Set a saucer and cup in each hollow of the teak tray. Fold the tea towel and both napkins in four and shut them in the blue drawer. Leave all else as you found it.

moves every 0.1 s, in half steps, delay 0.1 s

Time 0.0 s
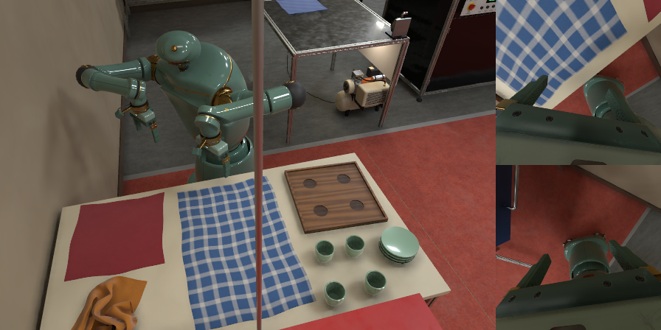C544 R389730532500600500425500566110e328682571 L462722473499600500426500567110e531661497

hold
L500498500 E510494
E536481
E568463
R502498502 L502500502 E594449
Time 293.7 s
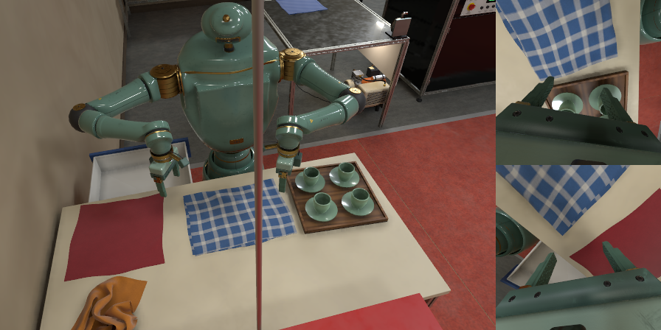C544 R428718450500600500471500404088e360668480 L522716451499600500529500596089e579669494

B502502442
B503502434
B503503428
B503503426
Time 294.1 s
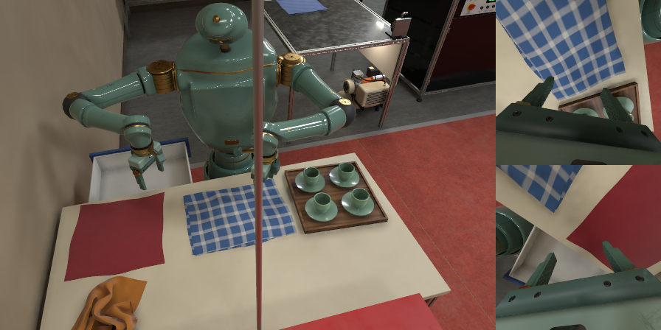C544 R408718459500600500455500411088e348668499 L502716443499600500546500589089e566669477

B502502427
B502502430
B502503436
B502502446
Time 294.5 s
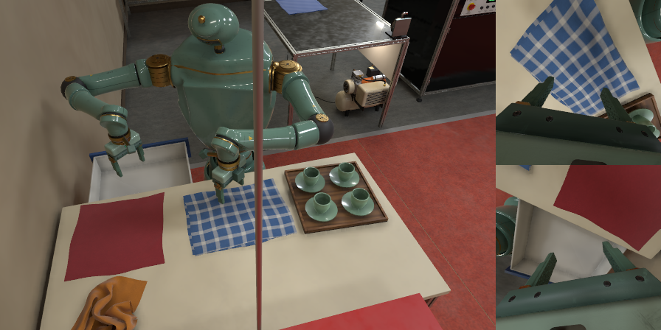C544 R387718474500600500437500423088e337668526 L475716439500600501564500577089e545669458

B502501457
B501501471
B500501486
hold
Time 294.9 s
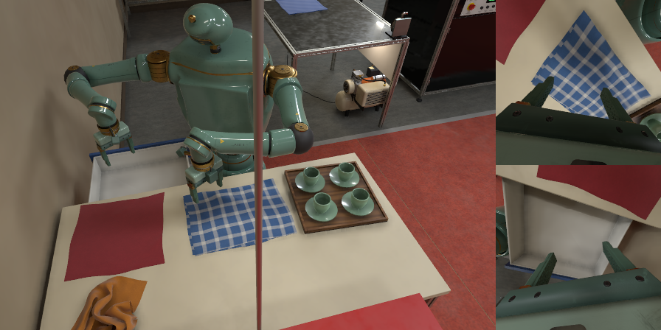C544 R376719485500600500427500432088e333668544 L458716439500600501573500568089e531668448

R503498501
hold
hold
hold
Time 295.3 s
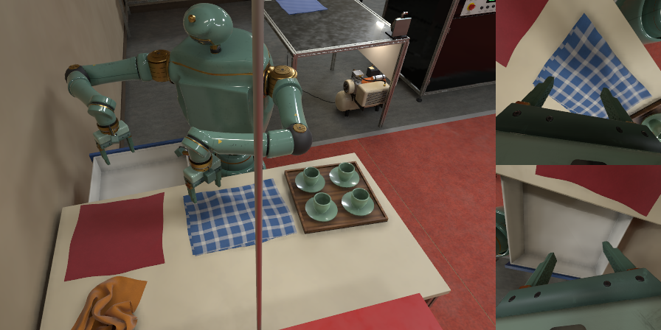C544 R375718486500600500426500432088e333668545 L458716439500600501574500568089e530669448

R517500498500502500500 L507500496500502500500
R536500494500504500500 L515502490500506500500
R553500489500508500500 L522502481500510500500
R566502487500510500500 L525502480500512500500
